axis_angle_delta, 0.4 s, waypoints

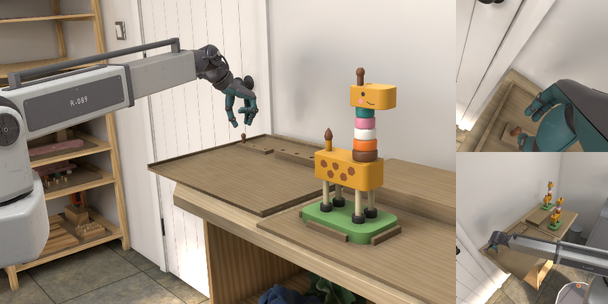R 755 422 88, 0 0 -100, 100 9 0, 27, tips 15 26 122, 24 68 123, 6 68 123, -8 32 78, -18 32 70. Base. Camera 102 -1016 447, 37 89 -27, 91 -40 -6

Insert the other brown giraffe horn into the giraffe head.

position: 0.0 0.0 -3.7; gripper: 2.7; thumb: 0.0 0.0 0.0; index: 0.0 0.1 0.0; middle: 0.0 0.0 0.0; ring: 0.0 0.0 0.0; little: 0.0 0.0 0.1
base: 0.0 0.0 0.0
